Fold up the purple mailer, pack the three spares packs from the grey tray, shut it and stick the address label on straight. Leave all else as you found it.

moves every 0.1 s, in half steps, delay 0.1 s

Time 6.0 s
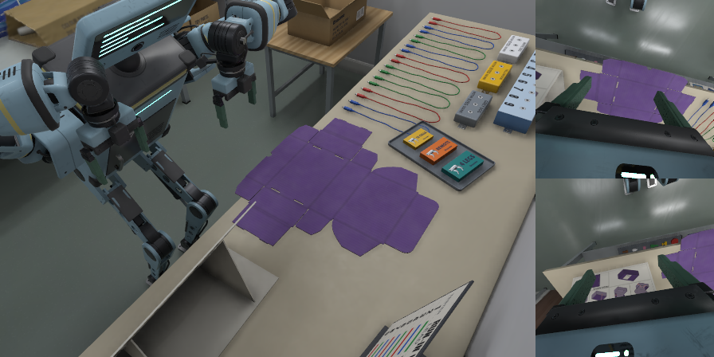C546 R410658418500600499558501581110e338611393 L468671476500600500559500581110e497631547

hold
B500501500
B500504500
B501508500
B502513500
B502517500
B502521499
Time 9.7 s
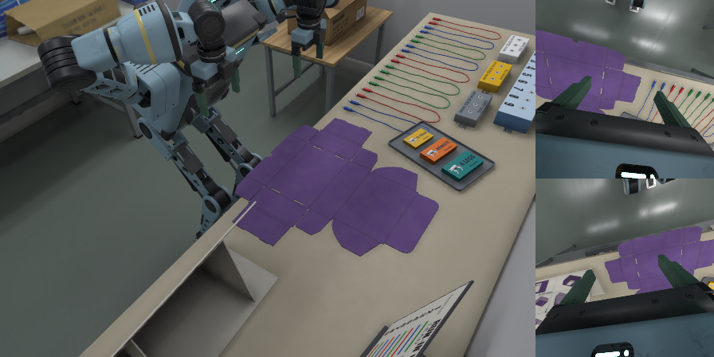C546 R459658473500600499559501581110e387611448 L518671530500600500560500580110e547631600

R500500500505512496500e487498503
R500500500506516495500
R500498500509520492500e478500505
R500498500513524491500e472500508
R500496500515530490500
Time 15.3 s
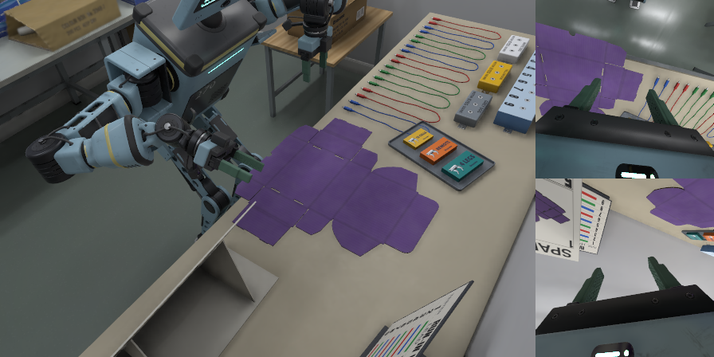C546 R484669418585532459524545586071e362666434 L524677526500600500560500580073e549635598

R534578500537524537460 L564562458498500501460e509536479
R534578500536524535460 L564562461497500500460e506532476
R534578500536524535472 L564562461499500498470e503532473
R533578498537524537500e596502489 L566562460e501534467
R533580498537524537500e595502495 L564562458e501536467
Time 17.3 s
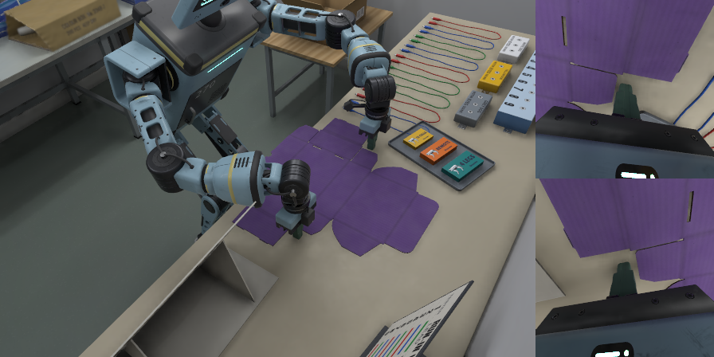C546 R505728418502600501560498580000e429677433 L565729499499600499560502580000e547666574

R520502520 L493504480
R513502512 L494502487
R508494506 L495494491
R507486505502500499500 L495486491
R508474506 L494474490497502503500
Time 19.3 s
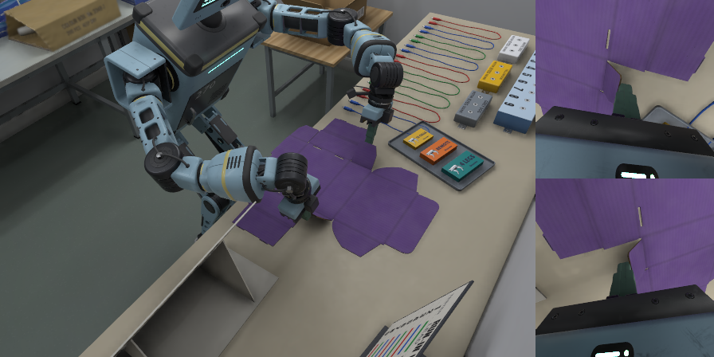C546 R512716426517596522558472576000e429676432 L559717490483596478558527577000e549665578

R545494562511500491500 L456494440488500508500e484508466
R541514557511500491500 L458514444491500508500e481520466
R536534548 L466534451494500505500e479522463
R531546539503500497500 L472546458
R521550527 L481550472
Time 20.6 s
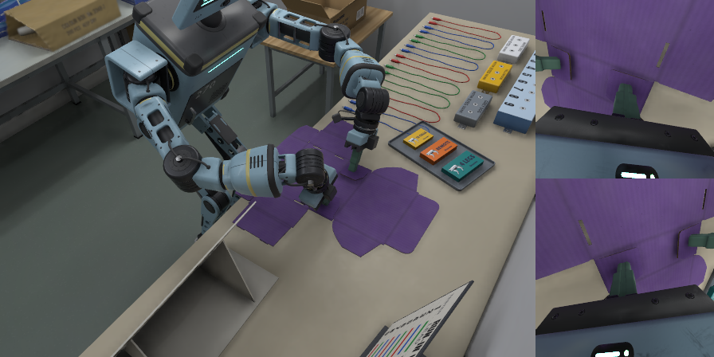C546 R526725444523593530556462574000e437683438 L546726472478593470556537574000e541671564

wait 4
R499504498 L500504500
R495480491498500504500 L507480508503500497500
R486454480492500507500e498464491 L514454520506500495500
R472438461487500509500 L528438539512500492500
R455442444484500511500 L538444560516500489500
R438466440486500512500 L538466578515500490500e529462552
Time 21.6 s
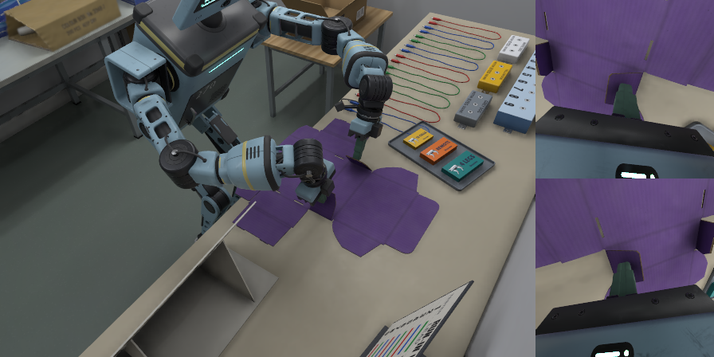C546 R521716438518595523558470576000e437677436 L551717478482595476557530576000e543666566

R420490447489500509500 L528490592512500492500
R403504473491500508500 L501502599510500494500
R394504499492500507500e402502468 L468504601510500494500
R390506528492500507500e398498474 L440504596509500492500
R390508550491500508500 L421506589510500494500
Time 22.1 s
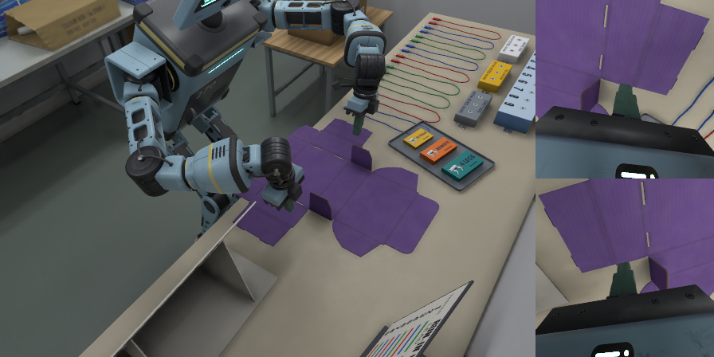C546 R497714431511598514560482578000e419674429 L551715503490599486559517579000e552660586

R392510561492500509500 L413510585510500494500e510484557
R395510561494500508500 L410510582509500495500e506484550
R403524556494500508500 L418524576509500495500e503492534
R417540547492500509500 L431538564510500494500
R448550531494498508500 L456548541509500495500
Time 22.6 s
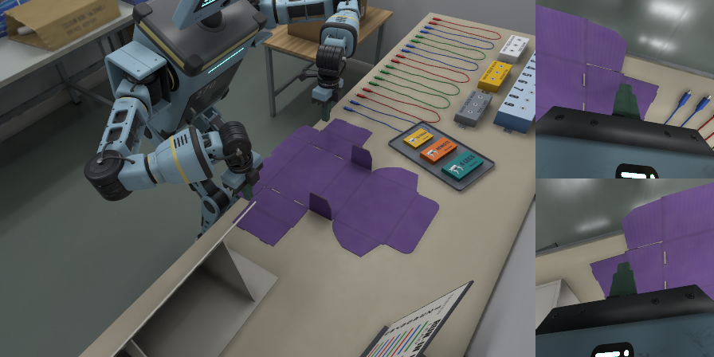C546 R470718446505600505561493579000e395674426 L529719526497600494560507580000e555657602

R476550515494498505500 L479550518507500496500
R494540505 L494542505
R498528501 L498530501503502500500
R500516500 L500514500
L499508498
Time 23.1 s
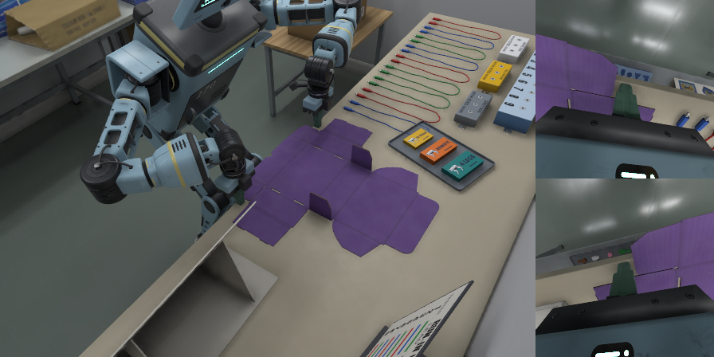C546 R465728449502600501560498580000e390677427 L525729530499600499560502580000e555661601

hold
R500508500501500502500
hold
R505506506 L495506491
R510504512 L489504484
R513502515 L487502479
R510502512 L491502487
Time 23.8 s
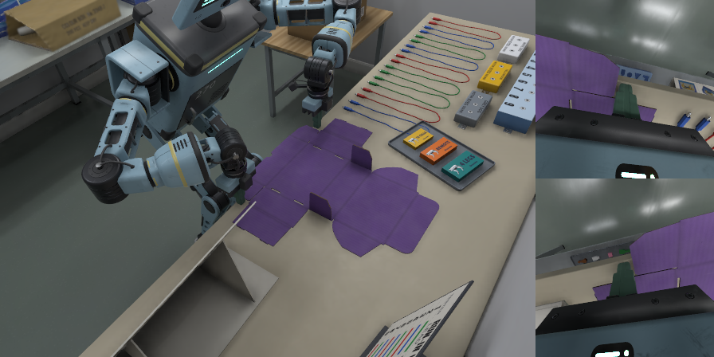C546 R465728450501600501560499580000e392678427 L524729529499600499560501580000e555661599

R507494508 L496494493
R507486508 L495486494
R508476509503500497500 L494476490497500503500
R509470511505500496500 L491470489494500502500e498480501
R511466516506500495500 L489466484491500505500
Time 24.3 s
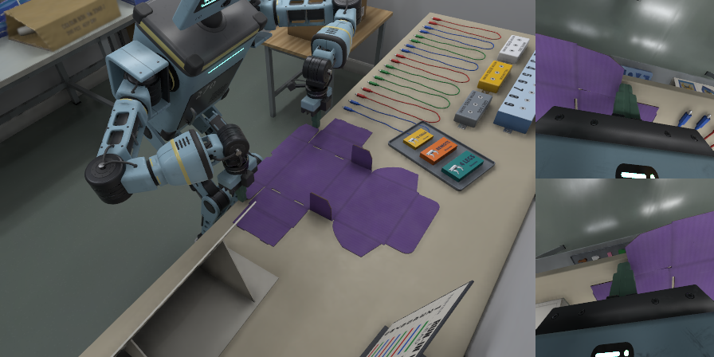C546 R466726450500600501561499580000e393677427 L524726528499600500560500580000e555660598

R514466520508498493500 L486466480492500507500
R518468524510498494500 L482468476492500507500
R518474524510498494500 L482472476491500505500
R500494500506500495500 L500492500491502505500
R480518470505500496500 L522516529494502505500
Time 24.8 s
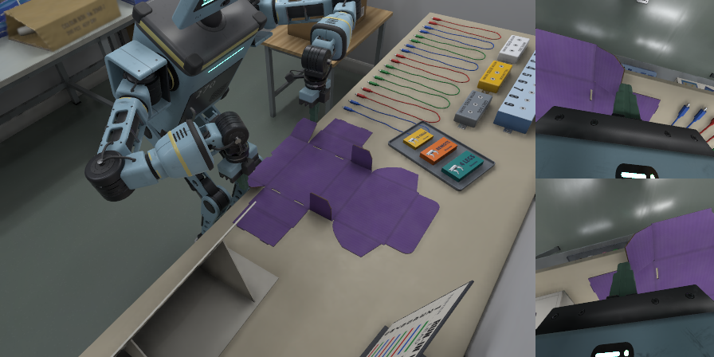C546 R469716454504600506560493580000e395675426 L521717524497600495560506580000e554656598

R478544469508500493500 L522542529491500508500
R491554489514500488500 L506556510485500510500
R505530509516500489500 L493532492485500510500e504526526
R514490517515500490500e492492499 L489490481487500509500e501500510
R523456530512500490500 L478456469487500509500
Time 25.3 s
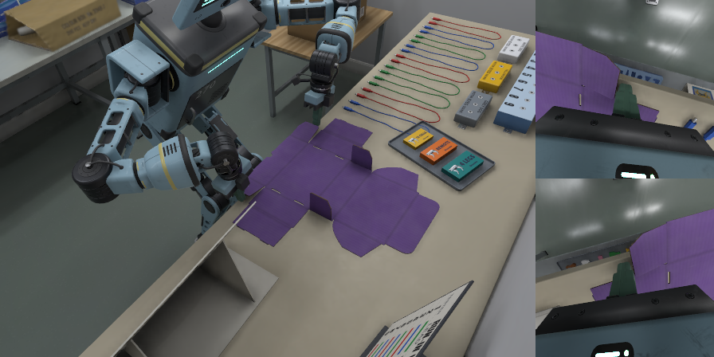C546 R466725450511598515559482578000e385678428 L524726528489598486559518578000e556663608

R534442542511500491500 L468442456488500510500
R544456557512500492500 L458454441488500510500
R546474560512500492500 L455472436488500508500
R545492559512500490500 L455492438488500508500e495504451
R542510559512500490500 L459512443488500508500e494512453
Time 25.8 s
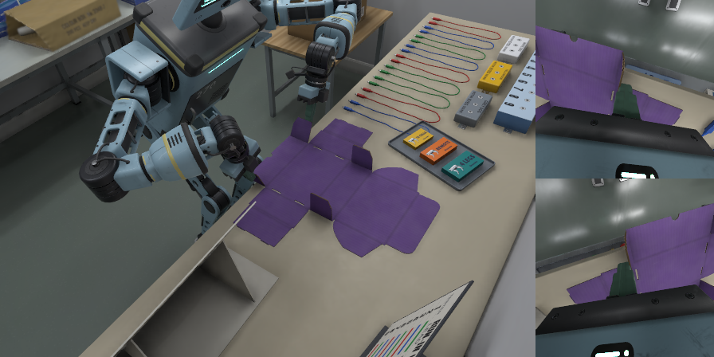C546 R475714462518595525557469576000e392676427 L515715516481595475557531576000e555661602

R536530551 L464532452492500507500
R529544541 L471544459
R521550527 L479548473
R514546517 L487546482
R507532508 L493532492
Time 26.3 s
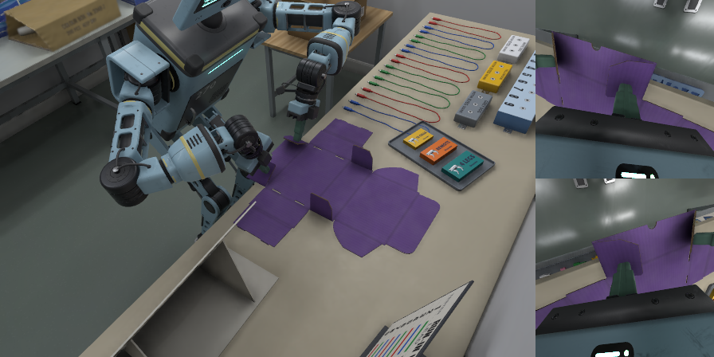C546 R484722474522593530556463574000e401682427 L506723505477593471556537574000e553666590

R503514503 L497514497
hold
hold
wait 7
R500504500 L500504500
R495482494498500501500e497482497 L505482506503500497500
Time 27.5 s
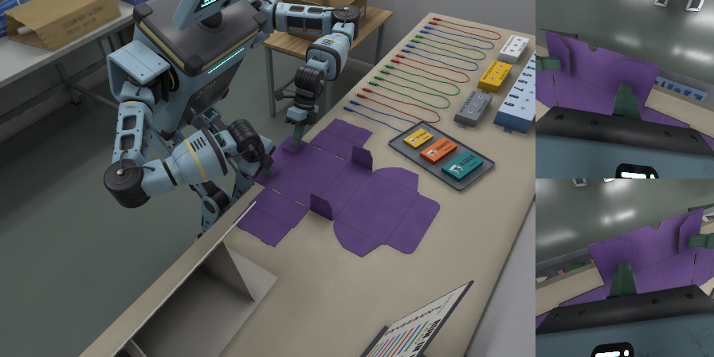C546 R485725475523593530556463574000e402683428 L506726503477593470556537574000e553668589

R487454482494500505500 L513456518506500495500
R473438462489500509500 L527440538511500491500
R460442447485500513500 L541440554515500490500e503444531
R469446445486500512500 L547442546515500490500e502448530
R487448451491500511500 L552444527512500490500
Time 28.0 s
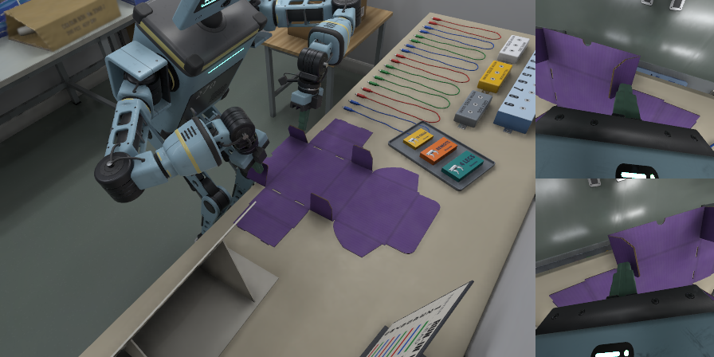C546 R478713466516596521558473577000e400676427 L512714512484596478558527577000e554659593

R515454450492498512500 L566456491509500489500
R544462447492498512534 L580468458508500491534
R565472447492500509500 L586482437508500491500
R573480450492500509500 L586490429507498489500e480488433
R576486453492500509500 L585496427507498489500e474488427
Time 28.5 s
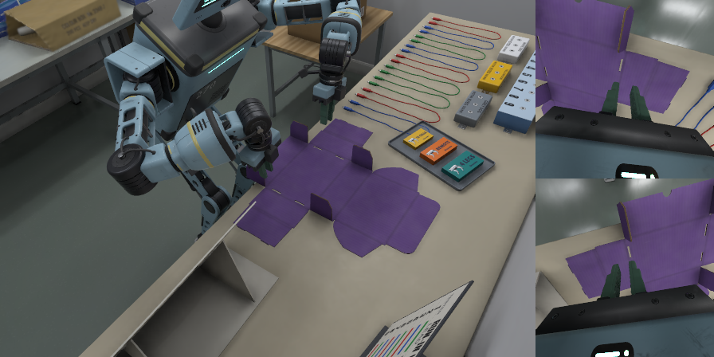C546 R487703452507599515560484578023e410670427 L532705504493599486560516579028e552653589

R579488456491500511500 L584496426507500489500
R580494458489500509500 L579502427507500489500
R575504462491498508500 L572508430508500488500
R559510471491498508500 L557512443507500486500
R541512480492500509500 L537514457505500488500
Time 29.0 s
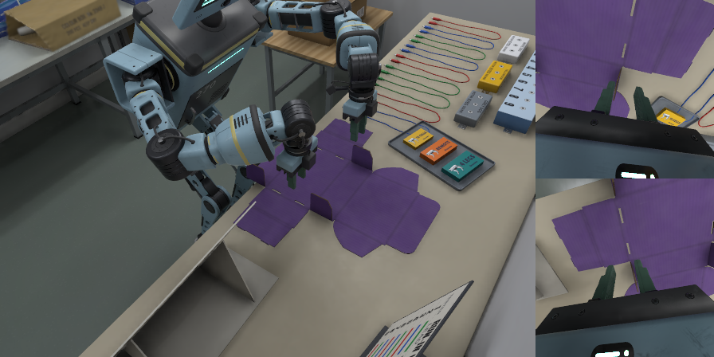C546 R507701441497600508560495580034e432666433 L552705485502600493560504580034e543653568

R523508490494500505500 L519510476
R510504497496500501500 L508506491
L502502499500498497500
hold
hold
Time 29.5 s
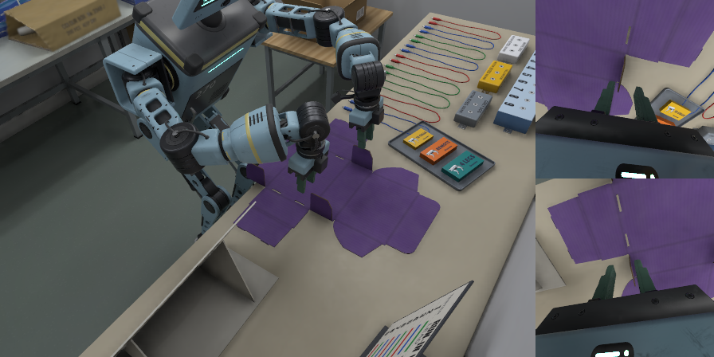C546 R512703439494600505560500580034e440665437 L556707480507600495560500580034e537655559

L502500499
hold
L499510496
L497528490
L495542485
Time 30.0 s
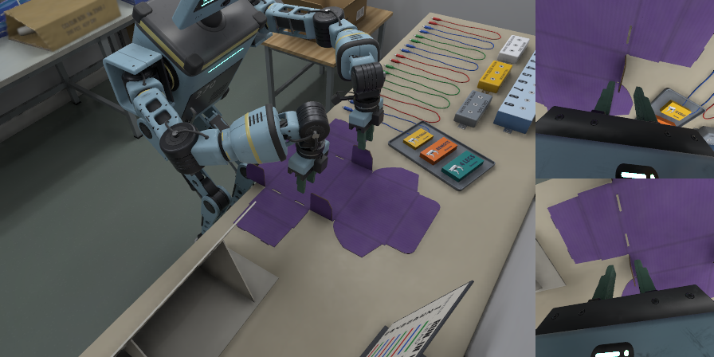C546 R512703439494600505560500580034e440665437 L556708480507600495560500580034e537655559

R500500500 L497542490
L499530496500500500466
L499514498
hold
hold
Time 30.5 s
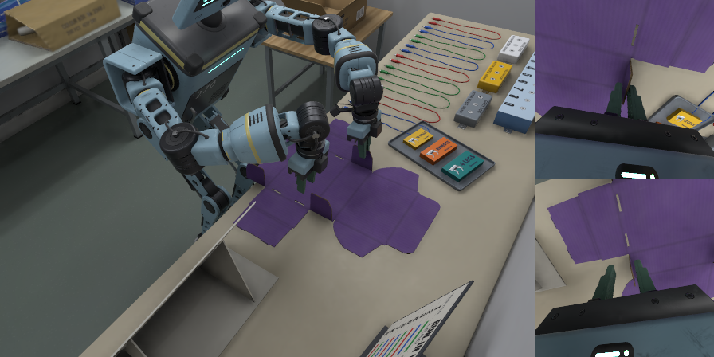C546 R512703439494600505560500580034e440665437 L555716478507600495560500580004e535660557

L500500500
hold
L498498501495500494500e512484514
Re499492498 L494492505487500482500e529476541
L489490509481500472500e538474557
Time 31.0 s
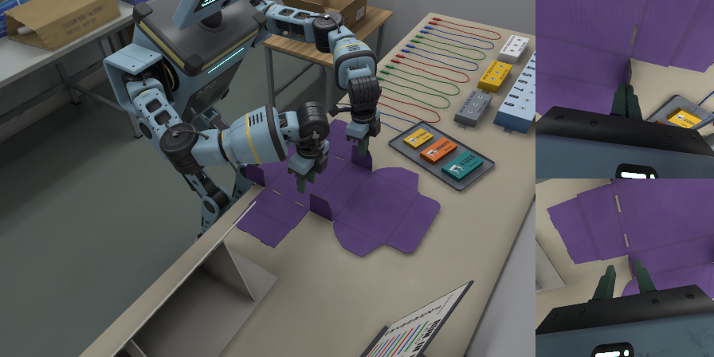C546 R512703439494600505560500580034e440665437 L555715478510599493560500580002e536659558

L486488512476500466500e535468557
L482488513472500461500
L479492515469500458500
L475492516467502455500
L476496515469502458500
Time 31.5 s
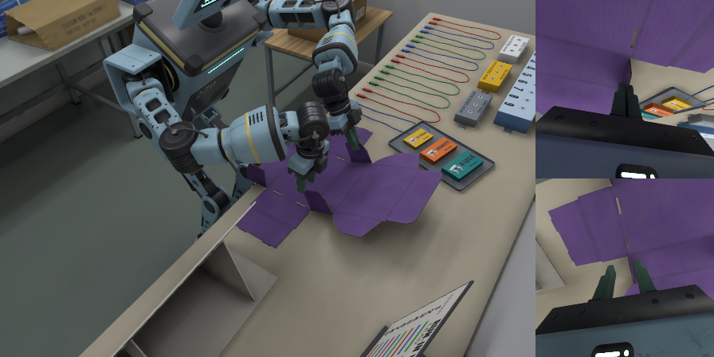C546 R512703439494600505560500580034e440664437 L550713482542585469559500580002e545651572

L479498513474500464500
L487500506483500477500e499498498
Le499498498
L500500500497500497500
L500500500
